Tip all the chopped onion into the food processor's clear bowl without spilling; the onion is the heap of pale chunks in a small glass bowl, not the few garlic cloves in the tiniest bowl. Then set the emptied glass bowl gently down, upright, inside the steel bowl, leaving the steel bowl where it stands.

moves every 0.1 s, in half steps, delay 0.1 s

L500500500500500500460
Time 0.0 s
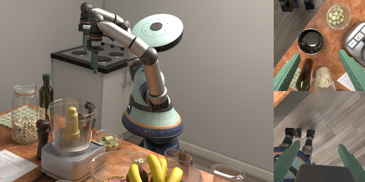C521 R439653797500600500479500598080e491622836 L462647685499600501521501402080e524621673

L500510500500498500460
L500526500502494501460e508510474
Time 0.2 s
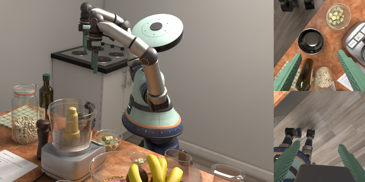C521 R439653797500600500479500598080e491622836 L462647685499600501521501402070e524621673

L502554497505482503464e516524443
L508584496508470506500e525538420
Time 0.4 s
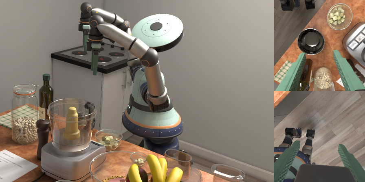C521 R439653798500600500479500598080e491622836 L462651685499600501525502403052e525622671

L516598491512460508500e531554407
L524602490514450507500e537568402
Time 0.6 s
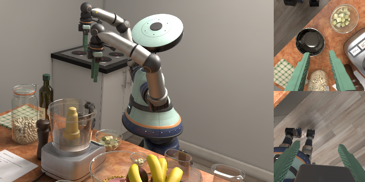C521 R439653797500600500479500598080e491622836 L463662684496600505537506407034e528626662

L531598487518444505500e538582405
L534588485521444505500e539592413
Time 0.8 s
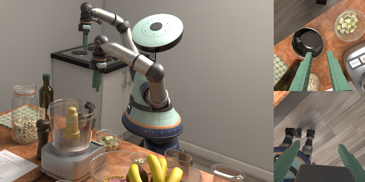C521 R439653797500600500479500598080e491622836 L465670683493599508550510414030e532633652

L541580482522442503500e544604421
L546572482523442501500e543612432
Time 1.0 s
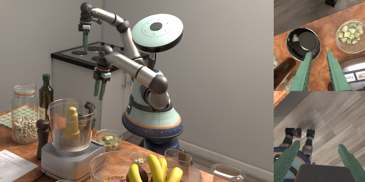C521 R439653797500600500479500598080e491622836 L470682681488598515570519432030e536643642

L549570477524442500500e548624443
L553566475526444498500e555630458
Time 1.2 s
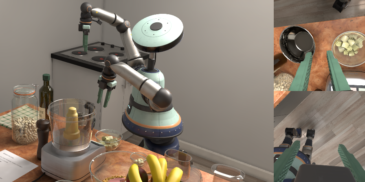C521 R439653797500600500479500598080e491622836 L475690679484596521583525450030e541655634

L561564471525444495500
L564560469526444493500
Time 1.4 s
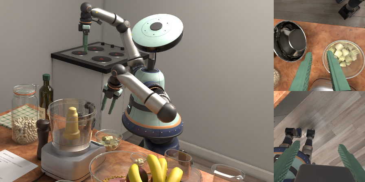C521 R439653797500600500479500598080e491622836 L480695677480595525590528466030e547670629

L570556468527448492500
L577554465527454492500e581622530
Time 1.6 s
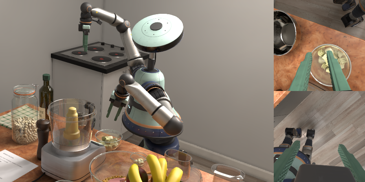C521 R439653797500600500479500598080e491622836 L489703673475592531596528494030e556684628

L566542470519466493500e579586536
L548526479511480495500e559544530
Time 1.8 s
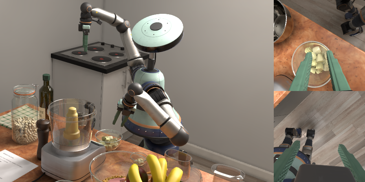C521 R439653797500600500479500598080e491622836 L497709669472589536596525513030e565699632

L527512489505490496500e532518517
L511504495
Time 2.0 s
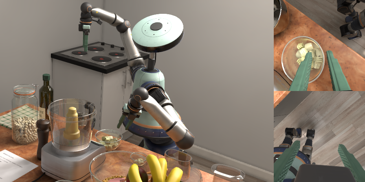C521 R439653797500600500479500598080e491622836 L501711667471588537595524520030e572704635

hold
hold
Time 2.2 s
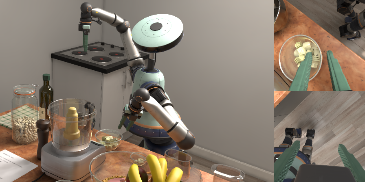C521 R439653797500600500479500598080e491622836 L502711667471588537595523520030e573705636

L500504500
L498516499e513500506
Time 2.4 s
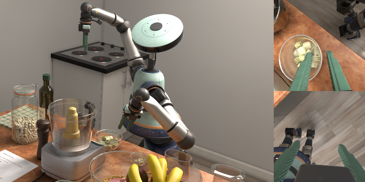C521 R439653797500600500479500598080e491622836 L502711667471588537595523520030e573705636

L496530499e522498510
L493538500
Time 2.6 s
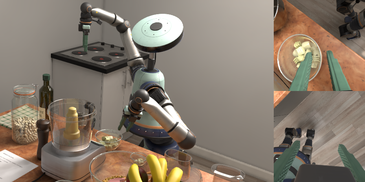C521 R439653797500600500479500598080e491622836 L502714667471588537595523520030e574705637

L491542499
L494534498
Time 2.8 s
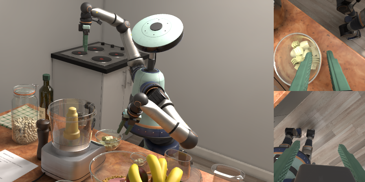C521 R439653797500600500479500598080e491622836 L501718667471588537595523520030e576705638

L497520498
L498510499
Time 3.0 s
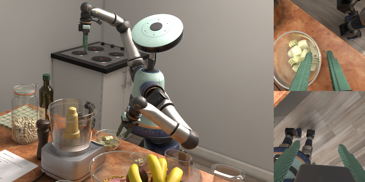C521 R439653797500600500479500598080e491622836 L500721666471588537595522520030e578706639

hold
hold
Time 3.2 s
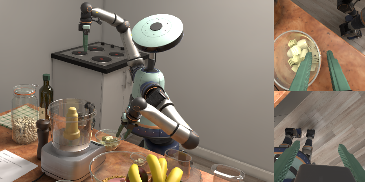C521 R439653797500600500479500598080e491622836 L500722666471588537595523520030e579706639

L500500500500500500470
hold
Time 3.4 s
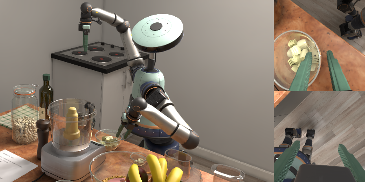C521 R439653797500600500479500598080e491622836 L500722666471588537595523520030e579706639

hold
hold
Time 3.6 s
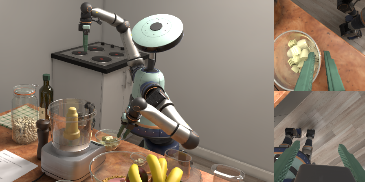C521 R439653797500600500479500598080e491622836 L500722666471588537595523520015e579706639

hold
hold
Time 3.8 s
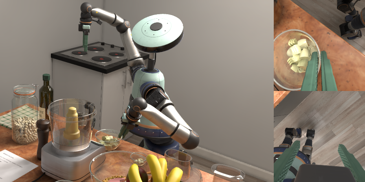C521 R439653797500600500479500598080e491622836 L500722666471588537595523520006e579706639

hold
hold
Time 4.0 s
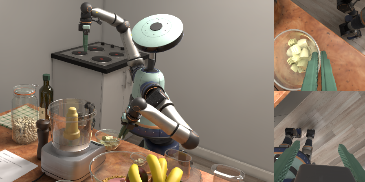C521 R439653797500600500479500598080e491622836 L500722666472588537595522520005e579706639

hold
hold
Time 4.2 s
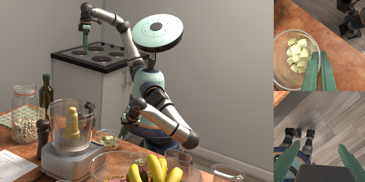C521 R439653797500600500479500598080e491622836 L500722666472588537595522520005e578706639

L500488500
L499474502
